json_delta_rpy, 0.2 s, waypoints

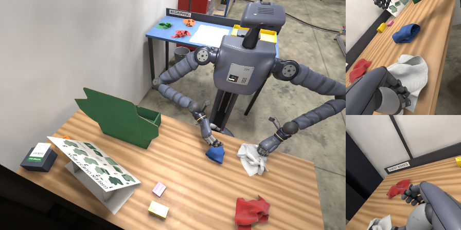R 439 -16 180, 1 91 -42, 100 -1 0, 60, tips 15 9 124, 21 85 125, 4 84 125, -12 85 122, -27 86 109. L 341 247 19, 3 -3 -100, -70 71 -4, 0, tips 14 -36 125, 21 -50 126, 2 -49 126, -13 -47 122, -28 -49 109. Base. Camera 1003 -134 962, -62 -18 -76, -30 95 2

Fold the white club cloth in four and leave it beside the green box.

{"right": {"position": {"x": 1.1, "y": 0.3, "z": 1.3}, "rotation": {"roll": 1.5, "pitch": 0.0, "yaw": 0.0}, "thumb": {"thumb_x": 0.3, "thumb_y": -0.4, "thumb_z": -0.3}, "index": {"index_x": 0.0, "index_y": 0.1, "index_z": 0.0}, "middle": {"middle_x": 0.0, "middle_y": 0.1, "middle_z": 0.0}, "ring": {"ring_x": 0.1, "ring_y": -0.3, "ring_z": -0.1}, "little": {"little_x": 0.0, "little_y": 0.2, "little_z": 0.0}}, "left": {"position": {"x": 6.4, "y": 4.7, "z": 20.9}, "rotation": {"roll": -1.0, "pitch": -1.0, "yaw": 0.0}, "thumb": {"thumb_x": 6.2, "thumb_y": -41.7, "thumb_z": -21.7}, "index": {"index_x": -1.8, "index_y": 21.9, "index_z": -11.0}, "middle": {"middle_x": 3.3, "middle_y": 13.0, "middle_z": -7.1}, "little": {"little_x": 0.0, "little_y": -0.3, "little_z": 0.0}}}
